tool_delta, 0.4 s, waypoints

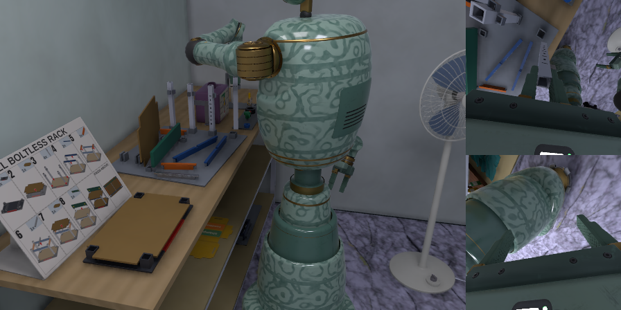R 449 967 1705, -35 87 -35, 61 49 62, 110. L 2 486 1784, 0 100 0, 100 0 -5, 20. Base. Camera 1566, -1 42 91, 100 2 0

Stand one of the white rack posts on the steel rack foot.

R500500500500500500500 L371432480501499479480 B500500500
